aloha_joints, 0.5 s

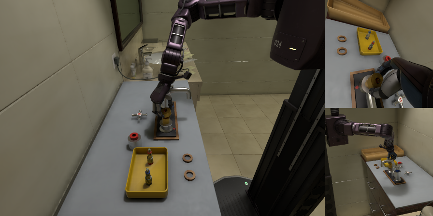R joints 89 40 -123 106 -118 36 -133, 458 -93 936, -22 -7 -97, 78 58 -21, 33, tips 13 15 105, 20 61 105, 5 61 105, -8 35 47, -18 35 43. Torso joints 782. Base. Camera 504 477 1321, -5 -84 -54, -100 8 -3
[1.556, 0.690, -2.153, 1.843, -2.068, 0.631, -2.325, 0.42, 0.013, 0.015, 0.105, 0.020, 0.061, 0.105, 0.005, 0.061, 0.105, -0.008, 0.035, 0.047, -0.018, 0.035, 0.043, 0.782, 0.000, 0.000, 0.000]

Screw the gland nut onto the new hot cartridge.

[1.506, 0.736, -2.119, 1.891, -2.241, 0.632, -2.230, 0.23, 0.014, 0.027, 0.103, 0.019, 0.054, 0.104, 0.005, 0.055, 0.104, -0.008, 0.035, 0.047, -0.018, 0.034, 0.043, 0.782, 0.000, 0.000, 0.000]
